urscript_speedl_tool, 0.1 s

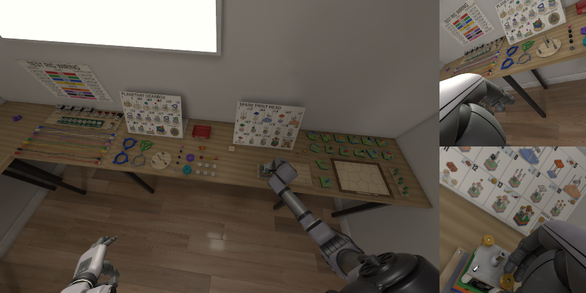R 318 855 375, 1 100 0, 29 0 96, 20, tips 14 30 124, 22 65 125, 5 63 125, -12 41 57, -27 39 52. L -380 690 -34, 0 100 0, 47 0 -88, 96, tips 15 12 123, 26 -105 124, 5 -106 125, -16 -106 122, -40 -102 103. Base. Head -28 58. Camera 961, 0 85 53, 100 0 0

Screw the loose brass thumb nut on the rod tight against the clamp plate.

speedl(in_tool([0.000, 0.000, 0.000, 0.02, -0.01, -0.02]), a=5) # right
rq_move(199) # right
set_thumb([0.000, 0.000, 0.000]) # right
set_index([0.000, 0.000, 0.000]) # right
set_middle([0.000, 0.000, 0.000]) # right
set_ring([0.000, -0.002, 0.014]) # right
set_little([0.000, -0.002, 0.013]) # right
speedl(in_tool([0.000, 0.000, 0.000, 0.00, 0.00, 0.00]), a=5) # left
rq_move(0) # left
set_thumb([0.000, 0.000, 0.000]) # left
set_index([0.000, 0.000, 0.000]) # left
set_middle([0.000, 0.000, 0.000]) # left
set_ring([0.000, 0.000, 0.000]) # left
set_little([0.000, 0.000, 0.000]) # left
set_base([0.000, 0.000, 0.00])
set_head([0.00, 0.00])
